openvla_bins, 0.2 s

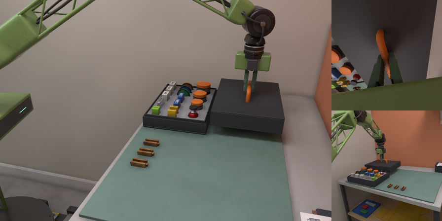R 292 -65 1026, 1 90 44, 96 11 -25, 13. Base. Camera 1332, -1 -90 -44

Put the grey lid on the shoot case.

113 97 117 128 128 128 0 128 128 128
